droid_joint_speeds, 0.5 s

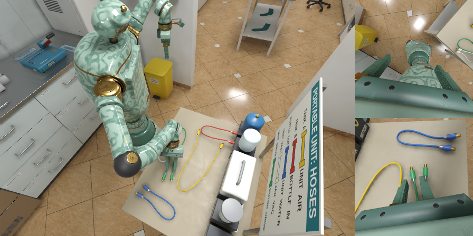R joints 83 70 -111 127 98 -132 27, 313 -442 48, -6 -65 -76, -100 9 1, 29. L joints 145 40 -102 131 161 -100 114, 290 138 336, 0 0 -100, 0 -100 0, 110. Torso joints 345. Base. Camera 380 -740 898, -4 58 -81, 100 1 -4

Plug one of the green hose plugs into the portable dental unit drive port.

[-0.17, 0.06, 0.02, -0.16, -0.38, 0.32, -0.30, 0.74, 0.00, 0.00, 0.00, 0.00, 0.00, 0.00, 0.00, 0.00, 0.000, 0.000, 0.000, 0.000]
